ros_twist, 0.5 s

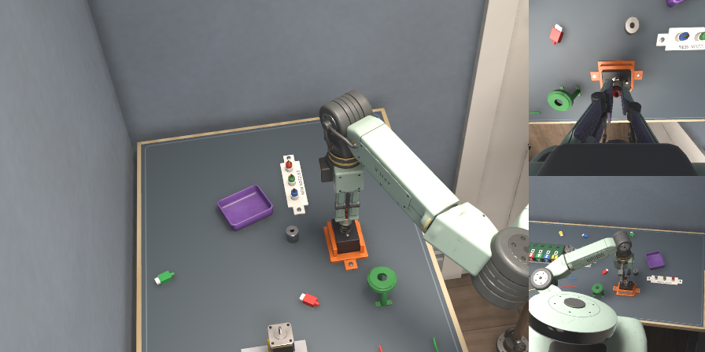R 650 -74 111, 0 0 -100, -10 -99 0, 12. Base. Camera 894 790 1190, -7 -67 -74, -98 19 -8

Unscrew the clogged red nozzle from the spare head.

twist: {linear: {x: 0.000, y: 0.000, z: 0.000}, angular: {x: 0.00, y: 0.00, z: 1.76}}
gripper: {position: 0.000}
cmd_vel: {linear: {x: 0.000, y: 0.000}, angular: {z: 0.000}}
